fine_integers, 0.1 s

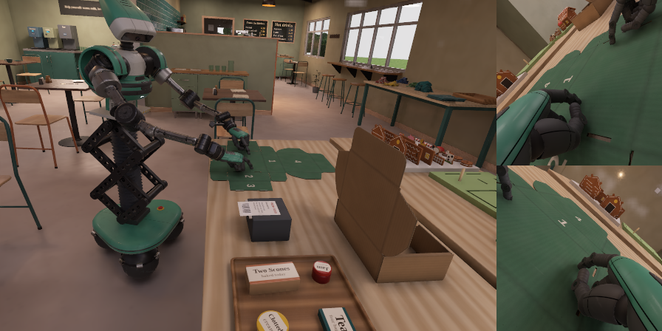R 699 -288 790, 26 16 -95, 82 48 31, 0, tips 33 78 94, 29 109 121, 5 40 64, -10 38 58, -22 37 55. L 653 -33 792, 27 -16 -95, -82 48 -31, 0, tips 33 -78 95, 28 -107 123, 6 -40 64, -10 -37 59, -22 -37 55. Base. Camera 933 -1396 1315, -16 91 -39, 98 20 5
69890,-28787,79036,14780,25685,4137,0,3261,7774,9447,2916,10924,12080,536,3996,6367,-977,3803,5824,-2162,3704,5481,65346,-3289,79231,-14653,25683,-4111,0,3262,-7807,9467,2843,-10732,12252,553,-4047,6387,-970,-3744,5907,-2231,-3720,5456,0,0,0

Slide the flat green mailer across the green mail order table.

69090,-28267,78284,14796,25792,3951,0,3252,7768,9445,2703,10432,12224,539,3996,6346,-983,3812,5816,-2136,3705,5469,64784,-2416,78314,-14501,25945,-3853,0,3254,-7802,9464,2847,-10420,12322,558,-4032,6442,-974,-3747,5900,-2223,-3722,5447,-3,-8,-2
